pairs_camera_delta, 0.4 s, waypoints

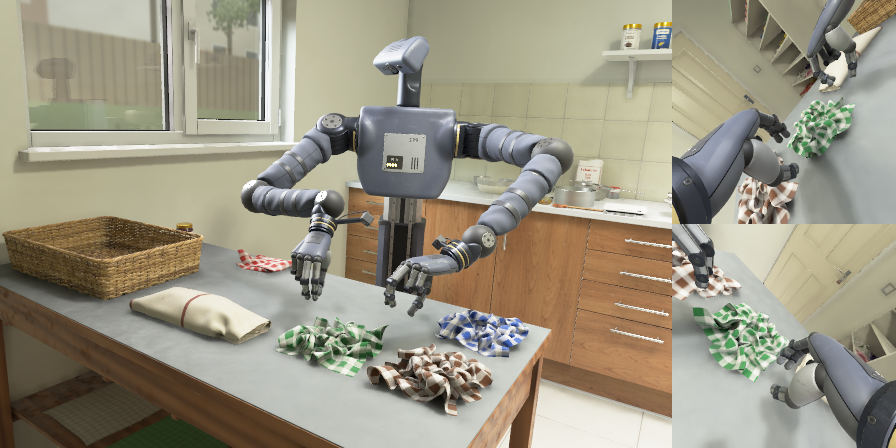R -47 153 1140, -7 99 7, -30 4 -95, 31, tips 15 24 124, 24 70 125, 6 70 125, -10 40 66, -21 39 59. L 136 167 1049, -43 90 -10, 79 43 44, 42, tips 15 -19 125, 24 -76 126, 6 -75 125, -10 -40 66, -21 -39 60. Base. Camera 463, 4 -98 -21

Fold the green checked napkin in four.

R: position x=+6 y=+17 z=-30 rotation rx=+4.2 ry=+10.1 rz=+0.3 grip=+1 thumb thumb_x=+0 thumb_y=-1 thumb_z=+0 index index_x=+0 index_y=+0 index_z=+0 middle middle_x=+0 middle_y=+0 middle_z=+0 ring ring_x=+0 ring_y=+0 ring_z=+0 little little_x=+0 little_y=+0 little_z=+0 | L: position x=-9 y=+0 z=+9 rotation rx=-10.6 ry=+21.4 rz=+9.5 grip=-1 thumb thumb_x=+0 thumb_y=+0 thumb_z=+0 index index_x=+0 index_y=+0 index_z=+0 middle middle_x=+0 middle_y=+0 middle_z=+0 ring ring_x=+0 ring_y=+0 ring_z=+0 little little_x=+0 little_y=+0 little_z=+0
